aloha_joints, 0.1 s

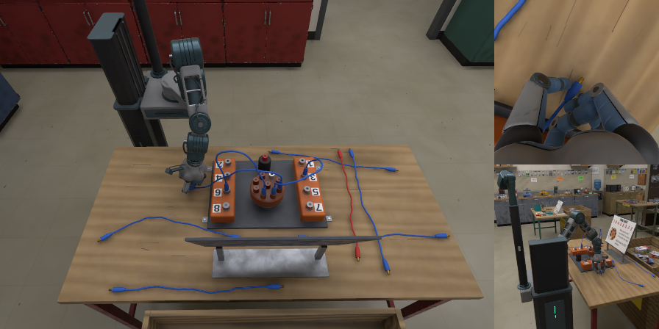R joints 52 25 32 118 16 31 -158, 150 -473 24, -24 -1 -97, 31 95 -8, 23, tips 0 -26 157, -15 0 130, 0 16 157, 23 0 97. Torso joints 570. Base. Camera 365 -1137 990, 2 62 -78, 100 -3 0
[0.916, 0.444, 0.558, 2.061, 0.282, 0.548, -2.752, 0.14, 0.000, -0.026, 0.157, -0.015, 0.000, 0.130, 0.000, 0.016, 0.157, 0.023, 0.000, 0.097, 0.570, 0.000, 0.000, 0.000]

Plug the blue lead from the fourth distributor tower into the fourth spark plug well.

[0.916, 0.445, 0.563, 2.062, 0.281, 0.539, -2.750, 0.14, 0.000, -0.026, 0.157, -0.017, 0.000, 0.127, 0.000, 0.016, 0.157, 0.023, 0.000, 0.099, 0.570, 0.000, 0.000, 0.000]
